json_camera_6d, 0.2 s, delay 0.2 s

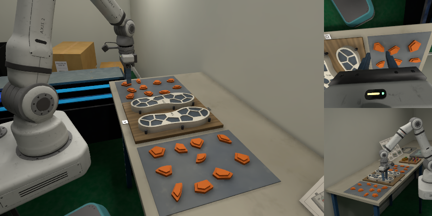R -159 -136 972, -2 87 49, -32 -47 82, 45. Base. Camera 456, 2 -87 -50
{"arm": {"position": [-0.159, -0.136, 0.972], "rotation": [-0.946, 0.141, -0.293, -0.324, -0.474, 0.819], "gripper": 0.045}, "base": [0.000, 0.000, 0.000]}

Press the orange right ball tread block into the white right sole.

{"arm": {"position": [-0.153, -0.092, 1.004], "rotation": [-0.971, 0.103, -0.216, -0.239, -0.485, 0.841], "gripper": 0.045}, "base": [0.000, 0.000, 0.000]}
